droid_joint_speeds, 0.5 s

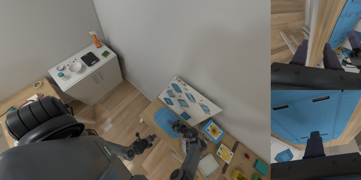R joints 21 6 7 45 -68 -49 -37, 473 -140 41, 1 57 -82, -100 2 0, 0. L joints -17 -2 -60 79 38 -23 -75, 267 -113 45, 63 -28 -72, 75 -1 66, 40. Torso joints 727. Base. Camera 202 42 936, 28 28 -92, 71 -71 0

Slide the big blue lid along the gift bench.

[0.03, 0.01, -0.02, -0.10, 0.06, 0.04, -0.08, 1.00, 0.02, -0.01, 0.01, -0.07, -0.03, 0.04, 0.04, 0.58, 0.000, 0.000, 0.000, 0.000]
